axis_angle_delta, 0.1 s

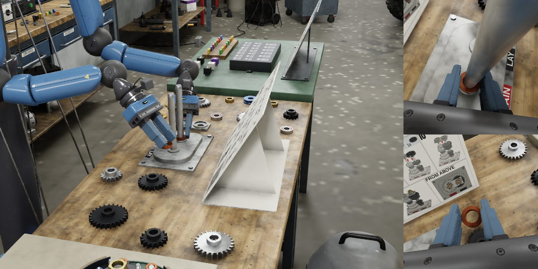R 517 -178 146, 70 -21 -68, -29 -96 1, 32. L 477 66 48, 9 -73 -68, -99 -13 0, 32. Base. Camera 941 -1332 734, -25 87 -43, 96 26 -2

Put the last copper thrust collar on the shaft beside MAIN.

right position: -1.1 4.2 4.0; rotation: 0.22 0.01 0.98 2.3; gripper: 0.0
left position: 0.0 0.0 0.0; rotation: 0.88 0.14 0.46 0.1; gripper: 4.7
base: 0.0 0.0 0.0
